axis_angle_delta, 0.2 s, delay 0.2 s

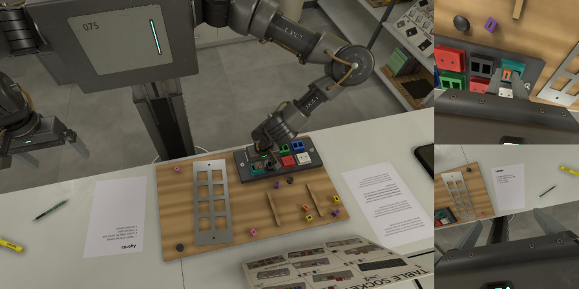R 367 -202 429, 0 0 -100, 0 -100 0, 110. L 313 350 68, 0 0 -100, 0 -100 0, 23. Base. Camera 745 130 935, -54 7 -84, 20 98 -4

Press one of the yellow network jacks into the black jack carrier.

right position: 0.0 0.0 0.0
left position: 0.2 0.1 1.3; gripper: 3.4
base: 0.0 0.0 0.0
